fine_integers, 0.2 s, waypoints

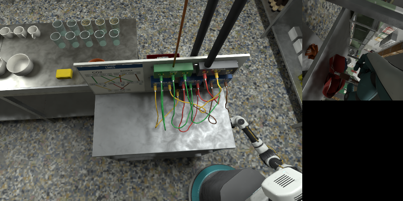R 572 -165 558, 81 46 -35, -48 88 2, 21, tips 16 22 107, 17 72 108, 7 44 74, -10 40 66, -21 39 60. Base. Camera 529 396 2003, 30 -20 -93, -56 -83 -1
57177,-16453,55816,-4700,18905,3596,2125,1637,2172,10691,1661,7201,10765,661,4394,7369,-1028,4001,6594,-2110,3871,5972,0,0,0

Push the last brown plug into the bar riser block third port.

58725,-15548,54856,-4706,18921,3588,2145,1628,2155,10690,1625,7202,10755,661,4326,7280,-1037,3999,6586,-2089,3921,5953,-11,-28,2
